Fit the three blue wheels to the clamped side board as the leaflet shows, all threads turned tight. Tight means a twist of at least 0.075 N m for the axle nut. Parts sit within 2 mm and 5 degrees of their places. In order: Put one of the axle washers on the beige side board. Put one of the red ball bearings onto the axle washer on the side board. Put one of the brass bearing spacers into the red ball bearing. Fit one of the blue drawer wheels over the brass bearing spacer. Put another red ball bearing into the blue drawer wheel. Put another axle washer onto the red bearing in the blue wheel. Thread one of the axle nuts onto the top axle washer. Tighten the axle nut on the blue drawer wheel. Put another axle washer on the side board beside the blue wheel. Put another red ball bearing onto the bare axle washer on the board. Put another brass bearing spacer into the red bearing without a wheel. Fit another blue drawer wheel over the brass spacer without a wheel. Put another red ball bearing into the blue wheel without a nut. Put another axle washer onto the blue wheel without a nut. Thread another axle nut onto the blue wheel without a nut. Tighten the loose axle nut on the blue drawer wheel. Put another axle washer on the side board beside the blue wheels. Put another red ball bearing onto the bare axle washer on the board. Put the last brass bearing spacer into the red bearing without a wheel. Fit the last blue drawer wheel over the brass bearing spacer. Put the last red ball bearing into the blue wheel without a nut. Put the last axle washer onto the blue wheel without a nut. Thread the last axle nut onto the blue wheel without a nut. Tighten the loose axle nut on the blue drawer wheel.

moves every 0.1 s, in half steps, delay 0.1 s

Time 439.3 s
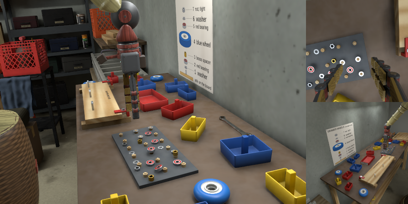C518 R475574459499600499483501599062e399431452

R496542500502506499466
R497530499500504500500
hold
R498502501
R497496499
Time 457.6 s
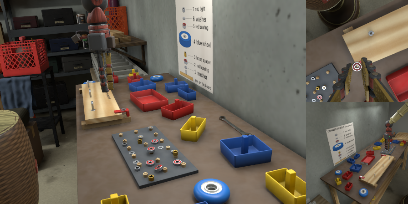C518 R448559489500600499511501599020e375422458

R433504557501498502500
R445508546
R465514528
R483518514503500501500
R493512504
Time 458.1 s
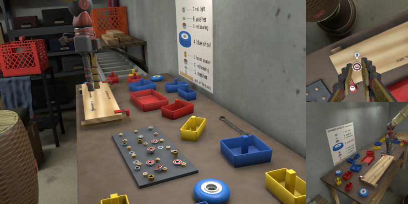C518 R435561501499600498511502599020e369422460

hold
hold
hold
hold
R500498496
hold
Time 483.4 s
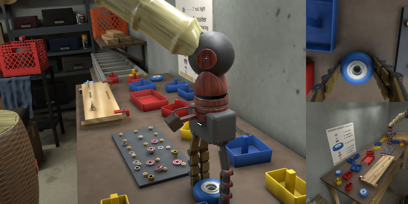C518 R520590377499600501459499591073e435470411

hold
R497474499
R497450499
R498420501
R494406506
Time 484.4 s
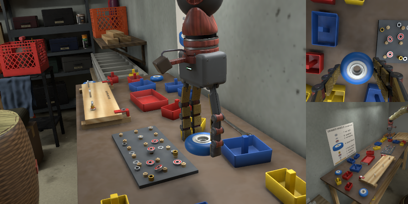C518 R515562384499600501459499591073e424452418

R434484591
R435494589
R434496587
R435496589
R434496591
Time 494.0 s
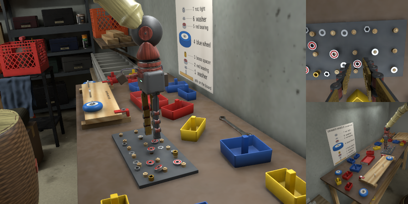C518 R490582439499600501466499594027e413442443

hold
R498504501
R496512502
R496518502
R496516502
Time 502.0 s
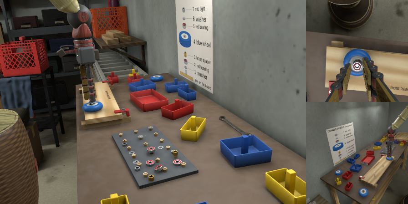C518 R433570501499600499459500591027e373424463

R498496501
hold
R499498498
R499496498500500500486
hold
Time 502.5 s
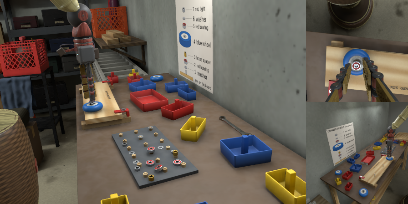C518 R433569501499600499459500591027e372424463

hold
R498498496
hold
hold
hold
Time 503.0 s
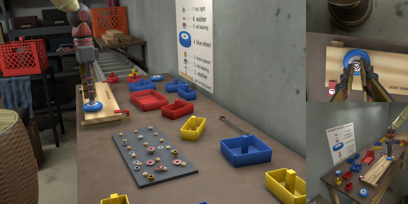C518 R432569501499600499459500591013e372424463

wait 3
R500498496
hold
R500496496
hold
hold
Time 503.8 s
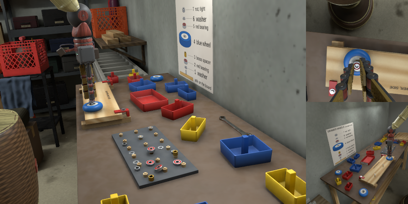C518 R433569501499600499459500591013e372424463

R498508496
R498520496
R499526498
R499528498
R498534496
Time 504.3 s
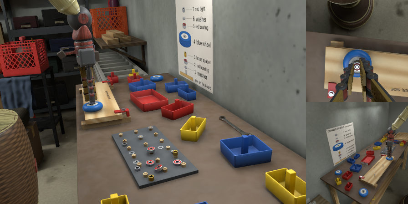C518 R433572501499600499459500591013e374425464

R498534496
R495526496
hold
hold
R497502495
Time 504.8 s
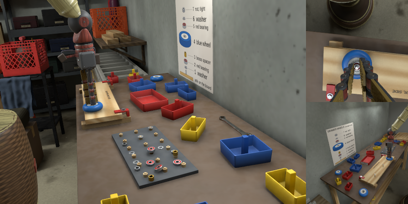C518 R433574501499600499459500591012e376426465

R501478493500502500511
R517450481500504500500
R538432465500508500500
R562444450500510500500
R582468441500510500500
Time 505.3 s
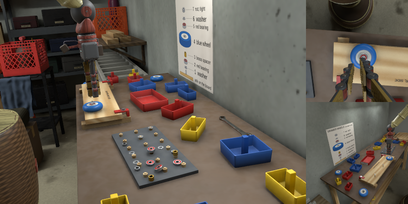C518 R439565497499600500463500593015e372424461

R593486437500512500500
R595494436500512500500
R591496434497510499500
R591498434497510499500
R590504435499512498500
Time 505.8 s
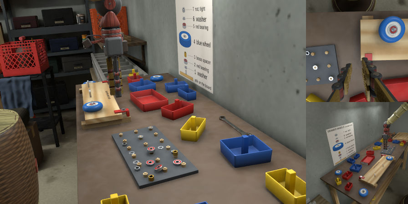C518 R463562480498600500472499596023e384426458

R590516435499512498500
R584534440498510496500
R574552448498510496500
R550566463499510498500
R527570478499508498500
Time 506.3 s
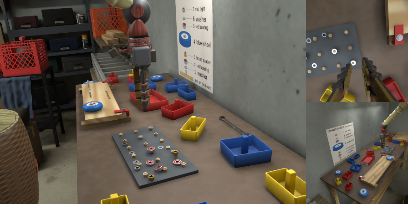C518 R484571465498600500483499598023e403434454

R510558492
R500540500498502496500
R496518502
hold
hold
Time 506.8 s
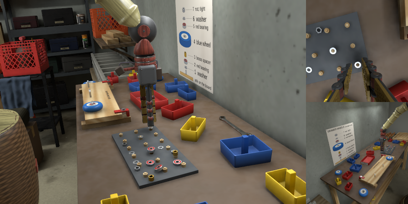C518 R487583463499600500486500599023e411441454

hold
hold
R498498501
R499498503
hold
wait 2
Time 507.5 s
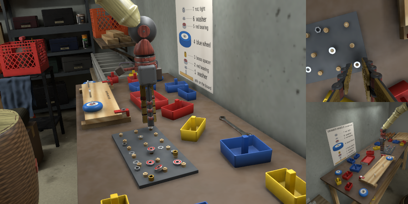C518 R487583463499600500486500599023e411441454

R497506499
R496516500
R497520499
R500514500
hold
R497498499
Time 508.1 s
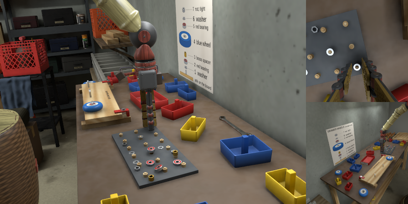C518 R487587463499600500486500599023e413443455

hold
hold
R498496501500500500489
hold
hold
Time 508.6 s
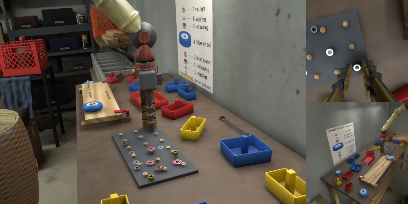C518 R487587463499600500486500599023e413443455

hold
hold
hold
hold
hold
R497474499500500500497
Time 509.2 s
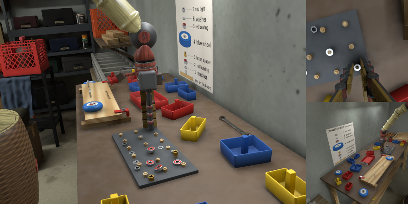C518 R487587463499600500486500599015e413443455

R496450500
R491424505500502500500
R479414512
R458416528500502500500
R436432542500504500500
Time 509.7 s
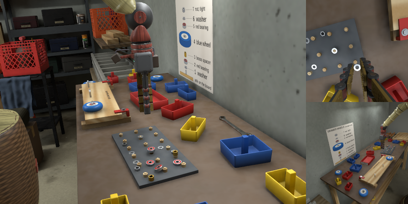C518 R484571465499600500487500599015e405436454

R420454553
R411472558501502502500
R408488560501502502500
R408494560501504502500
R408498560
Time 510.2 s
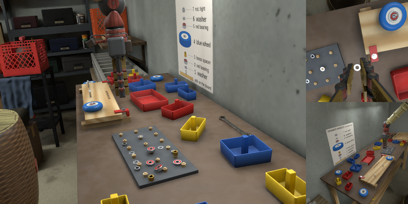C518 R462562480500600499489501599015e386427457

R408500560501502502500
R408506560501502502500
R411512558501504502500
R422522550
R439530538
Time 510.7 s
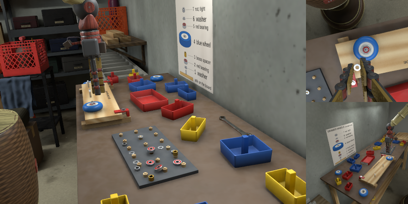C518 R439564497500600499492501600015e373423460

R463534520
R483532507
R496518500503502501500
hold
hold
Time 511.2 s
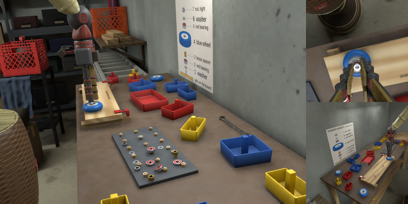C518 R433571501499600499493501600015e373425463

hold
R499498498
hold
R501498497
R500498496
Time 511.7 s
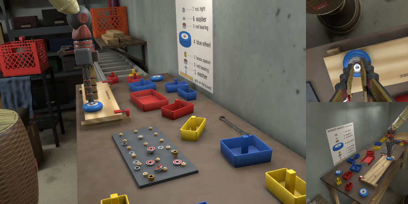C518 R433571501499600499493501600015e373425463

hold
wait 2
R499498498
R499500498
hold
R499500498
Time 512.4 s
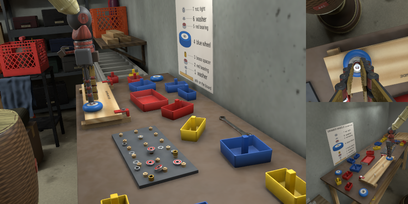C518 R433572501499600499493500600015e373425463

R498502496
R498504496
hold
R499500498
hold
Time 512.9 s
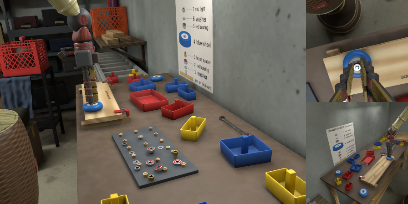C518 R433573501499600499493500600015e374425464

hold
hold
hold
R498494496
hold
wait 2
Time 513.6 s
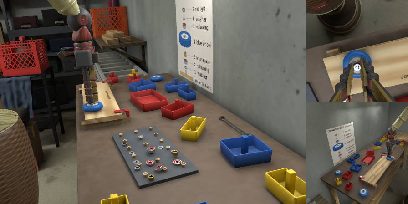C518 R433573501499600500493500600015e374425463

R498500496
R498502496
R499502498
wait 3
R498496496500500500507
hold
hold
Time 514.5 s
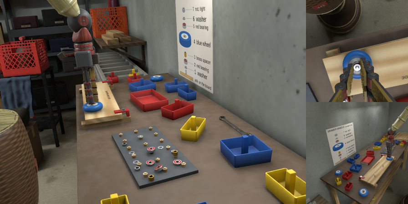C518 R433573501499600499493501600015e374426464

hold
hold
hold
hold
hold
R500478496500492500500
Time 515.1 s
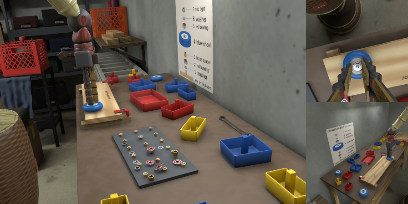C518 R432573501499600499493501600022e374425464

R504458491500484500500
R517450468500470500497
R528456443500454500500
R543466424500444500500
R548480414500440500500
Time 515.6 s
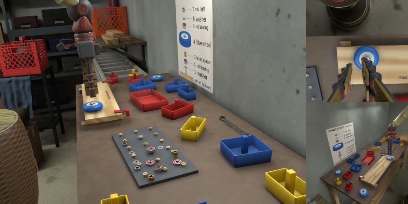C518 R437564493500600500466500594022e370423459

R551490410498438501500
R551494410498438501500
R551498410497438499500
R550498408499438498500
R548500409499438498500
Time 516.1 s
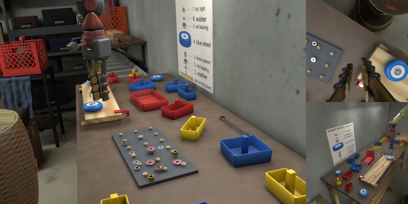C518 R450562470498600501421498561019e374423453

R550502408497438499500
R551510410497438499500
R548522414499438498500
R542540422499438498500
R534556433496440497500
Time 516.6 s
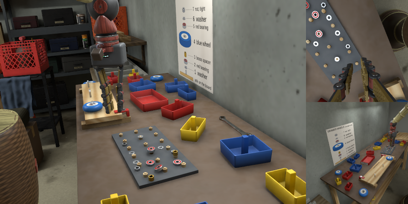C518 R463565447498600501400498509019e385426447

R522564456496446497500
R511564478499456498500
R502552492499472498500
R497534499499486498500
R496514502499494498500
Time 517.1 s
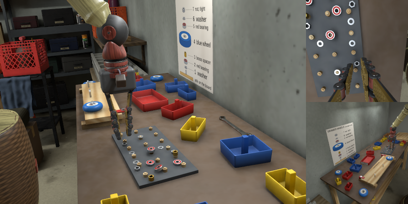C518 R468581438498600501404499471019e398433443

R496504502
hold
hold
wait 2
R496496502
R497496504
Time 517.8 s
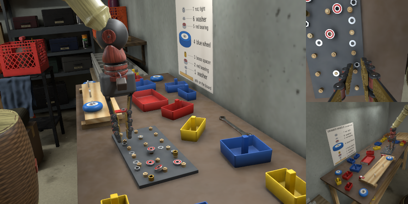C518 R468582438499600500405499469019e399434443

hold
hold
hold
R497506499
R496514500
R496516500
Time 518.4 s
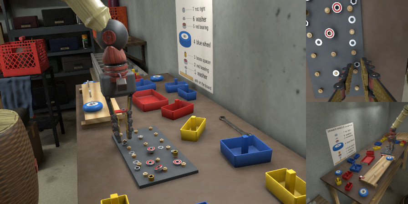C518 R467584439499600500405499469019e400434443

R498514501
R500512500
R498508501
hold
hold
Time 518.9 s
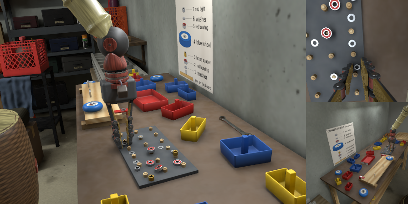C518 R468587439499600500405499469019e402437443

hold
R497498499500500500489
hold
R498498501
hold
hold
